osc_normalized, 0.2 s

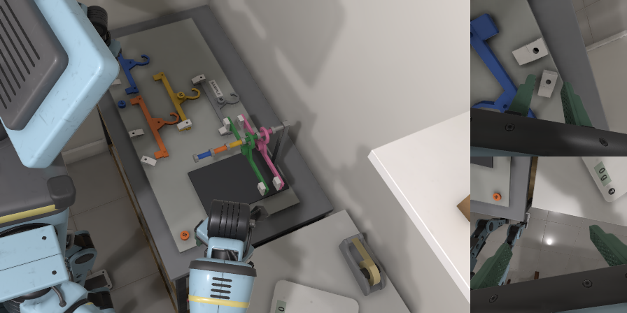R 376 -301 1081, 0 1 -100, 43 -91 -1, 110. L 343 525 824, 1 0 -100, -80 60 0, 37. Base. Camera 188 -583 2072, 28 43 -86, 90 -42 8

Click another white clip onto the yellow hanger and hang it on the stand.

[0.000, 0.000, 0.000, 0.000, 0.000, 0.000, -1.00, 0.001, 0.002, -0.072, 0.000, 0.000, 0.000, 0.33, 0.000, 0.000, 0.000]
